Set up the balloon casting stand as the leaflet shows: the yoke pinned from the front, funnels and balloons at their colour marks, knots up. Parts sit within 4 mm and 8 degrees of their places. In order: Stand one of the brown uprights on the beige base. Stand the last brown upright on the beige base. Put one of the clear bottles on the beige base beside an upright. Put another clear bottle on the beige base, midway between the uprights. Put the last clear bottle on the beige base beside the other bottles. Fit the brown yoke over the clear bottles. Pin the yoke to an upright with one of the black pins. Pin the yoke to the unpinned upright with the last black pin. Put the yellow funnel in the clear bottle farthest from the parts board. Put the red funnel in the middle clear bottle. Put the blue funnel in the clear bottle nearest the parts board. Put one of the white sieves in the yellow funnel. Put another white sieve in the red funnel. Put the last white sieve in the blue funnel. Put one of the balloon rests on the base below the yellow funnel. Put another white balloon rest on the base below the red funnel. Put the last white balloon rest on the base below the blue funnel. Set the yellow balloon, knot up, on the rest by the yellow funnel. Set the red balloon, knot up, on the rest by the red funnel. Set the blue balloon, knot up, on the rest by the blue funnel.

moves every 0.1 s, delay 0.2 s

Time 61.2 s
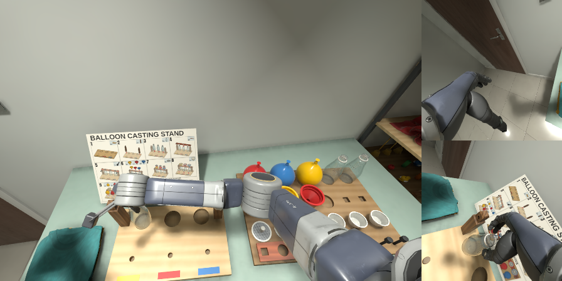C544 R435644324503600501429501571047t515516625i524577625m506577625r490540564l479540558e531603308 L326575240501600500587500451096t515512623i521394624m504394625r487393622l472396602e386556279

R502482499r500500501
R505479500e500490506
R511480503500501500500e505490507
R522482508500502500500
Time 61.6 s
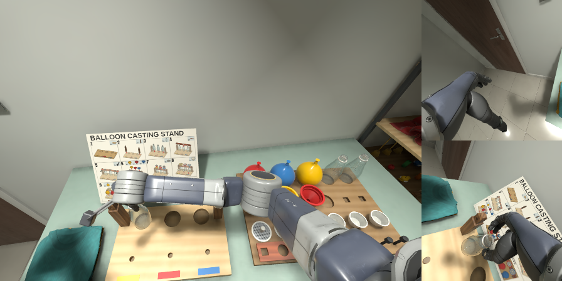C544 R435639324502600501429501571046t515516625i523577625m506577625r490540566l478539559e531600310 L326575240501600500587500451096t515512623i521394624m504394625r487393622l472396602e386556279

R534484512500503500500
R543485515500503500500
R548486517500504500500e538503503
R549487517500504500500e539503501
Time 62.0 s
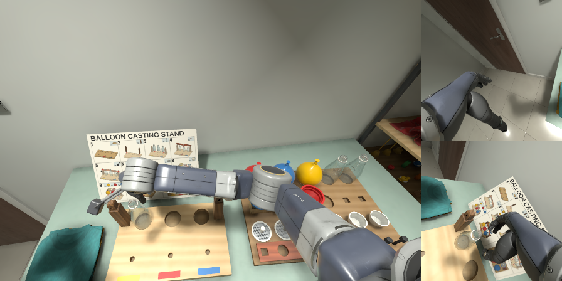C544 R446632328502600502432500573046t515516625i523577625m506577625r490540566l478539560e542601312 L326575240501600500587500451096t515512623i521394624m504394625r487393622l472396602e386556280

R549488517500504500500e538503498
R549489516499505500500e537503495
R550490516499505499500e536503493
R550492515500505500500e536504490
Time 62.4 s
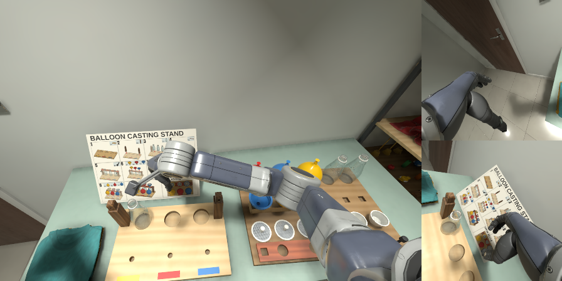C544 R467626336502600502437500577046t515516625i523577625m506577625r490540566l478539560e559602311 L326575240501600500587500451096t515512623i521394624m504394625r487393622l472396602e385556279

R551494515500506500500e535504487
R551495514500506500500e534504484
R551497513500506500500
R552499512500505500500
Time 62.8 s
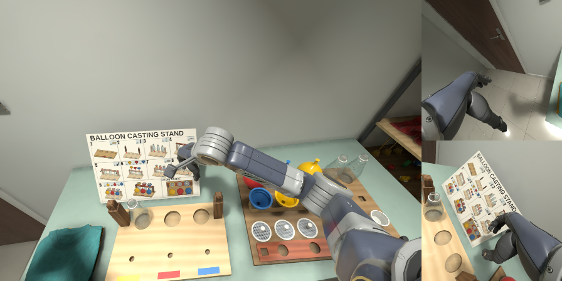C544 R489623343502600501443500582046t515516625i523577625m506577625r490540566l478539560e576604304 L326575240501600500587500451096t515512623i521394624m504394625r487393622l472396602e385556279

R552501511500505499500
R552503510500506499500e527505475
R552504509500506500500e526504473
R552505509500506500500e522505472
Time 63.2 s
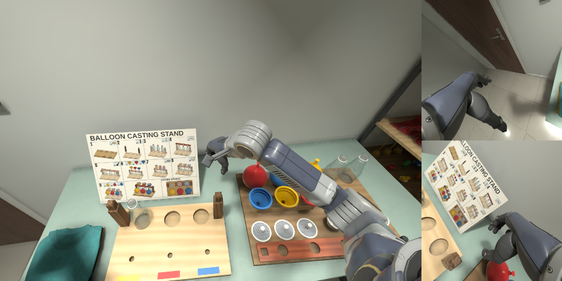C544 R511623348502600501451500587046t515516625i523577625m506577625r490540566l478539560e588608293 L326575240501600500587500451096t515512623i521394624m504394625r487393622l472396602e385556279

R552505509500506500500e518505472
R553505510500507500500e516503474
R552504511499506500500
R552502511500506500500
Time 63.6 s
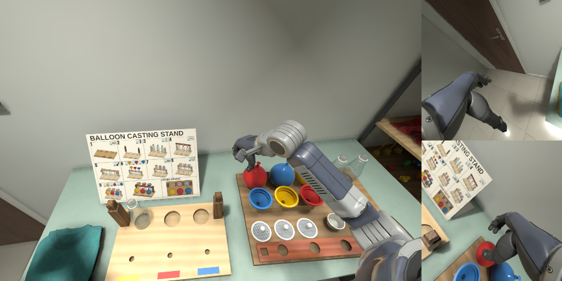C544 R534626353501600501459500591046t515516625i523577625m506577625r490540566l478539560e597610280 L326575240501600500587500451096t515512623i521394624m504394625r487393622l472396602e385556279

R552501511500506500500
R552502510500506500500e511496485
R552502510500506500500e511495487
R552502510500506500500e509495490
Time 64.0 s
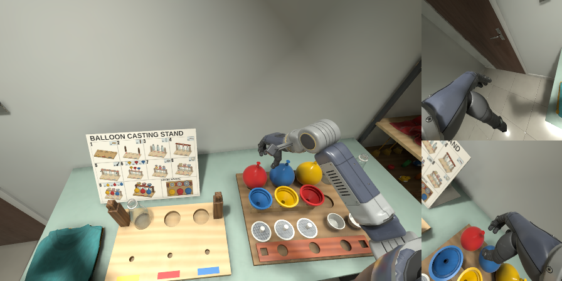C544 R556627358501600500467500595046t515516625i523577625m506577625r490540566l478539560e602610272 L326575240501600500587500451096t515512623i521394624m504394625r487393622l472396602e385556279

R552502510500506500500e508495492
R552502509500506500500e507494493
R552503509500505500500e507493496
R553503509501505500500e507492498
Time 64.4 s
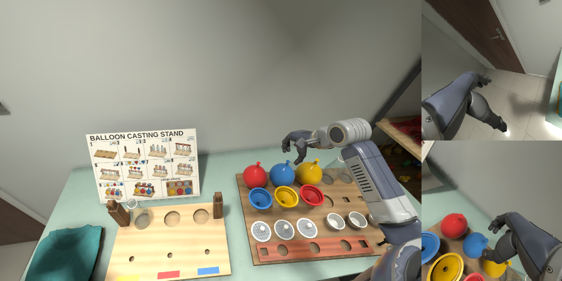C544 R579628362501600500476500597046t515516625i523577625m506577625r490540566l478539560e605607269 L326575240501600500587500451096t515512623i521394624m504394625r487393622l472396602e385556279

R552503509501505500500e507492500
R552503508500505500500e507490503
R551504508500505500500e506489506
R551504508500505500500e506487508
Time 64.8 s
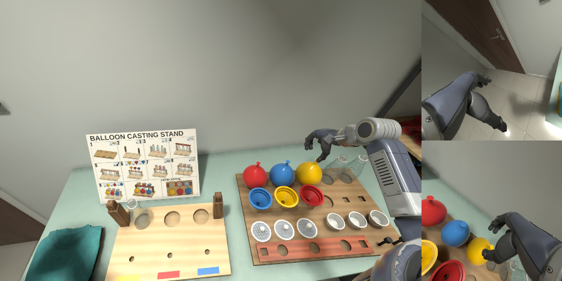C544 R602630367500600500484500599046t515516625i523577625m506577625r490540566l478539560e609603269 L326575240500600500587500451096t515512623i521394624m504394625r487393622l472396602e385556279

R549504508500504500500e505486510
R541504507501503500500e504488511
R533504505501503499500
R525503503
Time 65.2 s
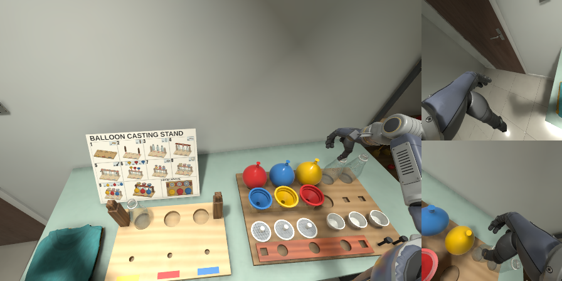C544 R624632370499600499490501599046t515516625i523577625m506577625r490540566l478539560e611598273 L326575240500600500587500451096t515512623i521394624m504394625r487393622l472396602e385556279

R517503502
R510504501500501500500
R504505500
R501505499
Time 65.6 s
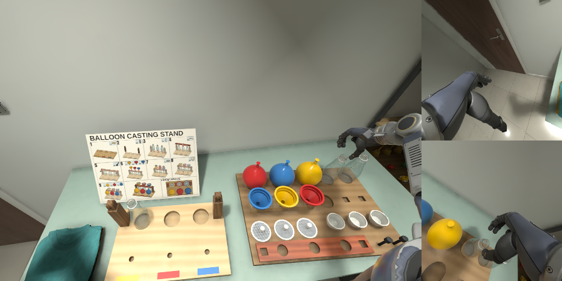C544 R634633372500600500492500600046t515516625i523577625m506577625r490540566l478539560e611595276 L326575240500600500587500451096t515512623i521394624m504394625r487393622l472396602e385556279

R500504499
hold
hold
hold
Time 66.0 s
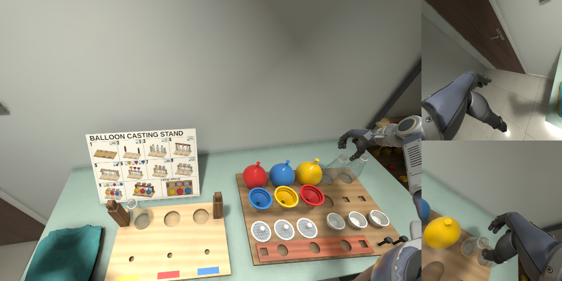C544 R634635372500600500493500600046t515516625i523577625m506577625r490540566l478539560e611596276 L326575240500600500587500451096t515512623i521394624m504394625r487393622l472396602e385556279

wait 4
R499500499
hold
hold
hold
R500504498
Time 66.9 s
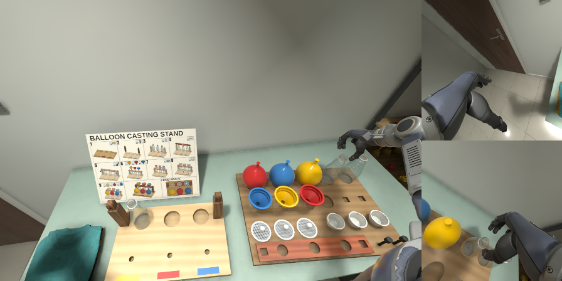C544 R634636372500600500493500600046t515516625i523577625m506577625r490540566l478539560e611596276 L326575240500600500587500451096t515512623i521394624m504394625r487393622l472396602e385556279

R500510498
R501515498
R500517499
R500514499
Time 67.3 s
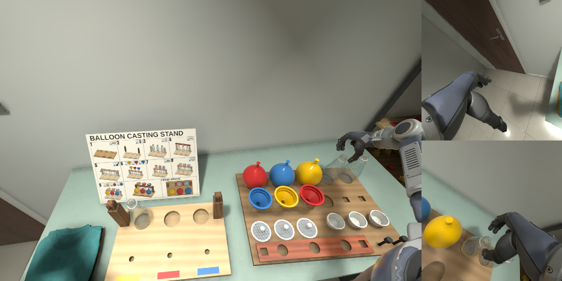C544 R634640372500600500493500600046t515516625i523577625m506577625r490540566l478539560e610598276 L326575240500600500587500451096t515512623i521394624m504394625r487393622l472396602e385556279

R500510499
hold
hold
hold
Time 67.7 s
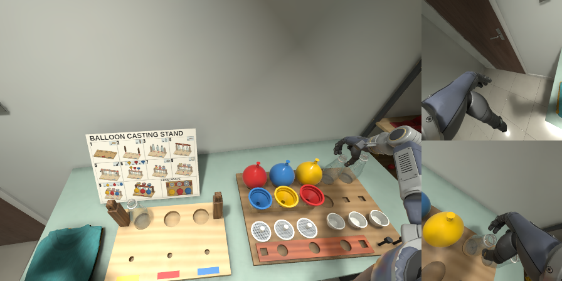C544 R634645372500600500493500600046t515516625i523577625m506577625r490540566l478539560e608599276 L326575240500600500587500451096t515512623i521394624m504394625r487393622l472396602e385556279

Rt500506500i500495500m500496501
hold
Rt500506500i500495500m500495500
Rt500505500i500495500m500494500
Rt500505500i500495500m500494500
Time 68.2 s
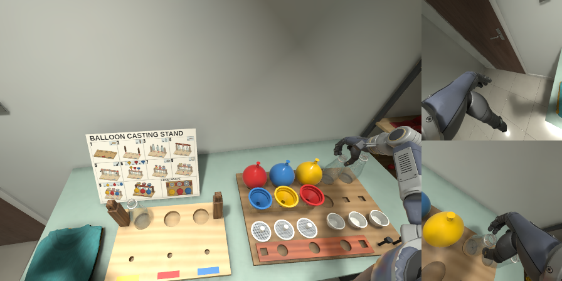C544 R634644372500600500493500600038t515521625i523573625m506573626r490540566l478539560e608599276 L326575240500600500587500451096t515512623i521394624m504394625r487393622l472396602e385556279

Rt500505500i500495500m500495500
Rt500505500i500495500m500494500
Rt500500499i500495500m500499500
Rt501508498i500498499m500497498r500500499
